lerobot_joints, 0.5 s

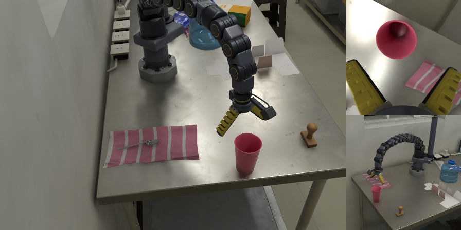R joints 37 24 -10 6 5 26 6, 538 -237 173, 8 -4 -100, -43 -90 0, 88. Camera 827 -797 791, -51 53 -68, 76 64 -7
{"j1.pos": 37.5, "j2.pos": 23.8, "j3.pos": -9.5, "j4.pos": 5.8, "j5.pos": 5.4, "j6.pos": 26.5, "j7.pos": 5.8, "grip.pos": 100}

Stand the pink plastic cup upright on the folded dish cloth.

{"j1.pos": 37.6, "j2.pos": 24.8, "j3.pos": -9.8, "j4.pos": 4.4, "j5.pos": 4.9, "j6.pos": 27.2, "j7.pos": 4.3, "grip.pos": 100}
